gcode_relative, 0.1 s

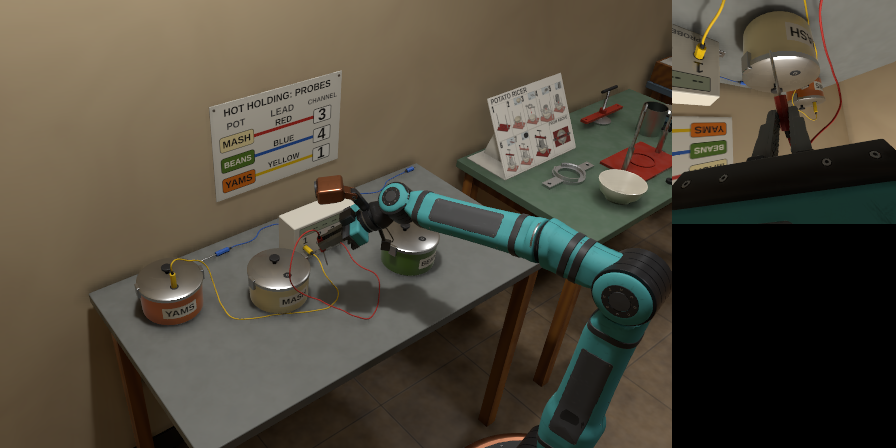R 671 257 200, 51 61 -61, -81 58 -8, 14. Base. Camera -412 1015 1234, 65 -48 -59, -56 -82 4

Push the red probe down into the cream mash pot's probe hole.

G91 G1 X7.6 Y16.6 Z-0.8 A2.7 B-0.9 C-1.0 S0.0
